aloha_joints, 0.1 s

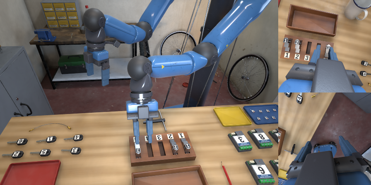R joints -8 49 71 0 -113 8, 694 -128 149, 12 1 -99, 0 -100 -1, 94. L joints -11 48 57 -27 -89 58, 753 186 93, 34 40 -85, 77 -64 0, 30. Torso joints 690. Camera 1002 399 557, -56 -53 -64, -69 72 1
[-0.197, 0.833, 0.999, -0.480, -1.549, 1.012, 0.31, -0.143, 0.858, 1.237, -0.005, -1.970, 0.140, 1.00, 0.690]

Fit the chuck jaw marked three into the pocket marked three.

[-0.213, 0.878, 0.884, -0.487, -1.489, 1.060, 0.31, -0.144, 0.858, 1.236, -0.004, -1.970, 0.140, 1.00, 0.690]
